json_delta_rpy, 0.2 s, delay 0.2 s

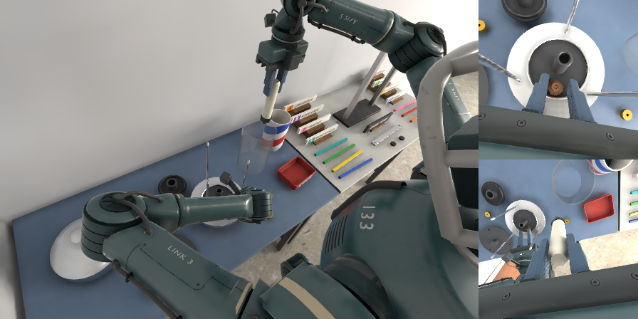R 486 -85 420, 0 0 -100, -1 -100 0, 25. L 405 86 113, 58 1 -81, 1 -100 0, 28. Base. Camera 122 315 766, 47 -43 -77, -56 -82 11

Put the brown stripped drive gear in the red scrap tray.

{"right": {"grip": 0.13}, "left": {"position": {"x": -0.4, "y": -0.5, "z": -13.9}}}
